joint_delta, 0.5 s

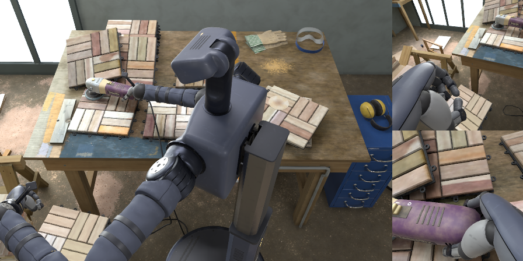R joints 32 20 -26 59 -12 -56 127, 701 -359 68, 65 17 -74, 9 -99 -14, 37, tips 14 13 127, 20 71 125, 4 57 125, -12 58 122, -28 60 109. L joints 50 87 -56 99 123 -53 -13, 472 379 323, -16 -44 -88, -94 34 0, 0, tips 18 -37 106, 19 -56 108, 6 -44 74, -10 -40 66, -21 -39 60. Torso joints 831. Base. Camera -261 698 1380, 32 -58 -75, -88 -48 1

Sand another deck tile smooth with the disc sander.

R597449489328488593491485t502521499i500482495m500490495l500500500 L385505614509499503500500t500500500i500500500m500500500r500501500l500500500 T502 B500500500
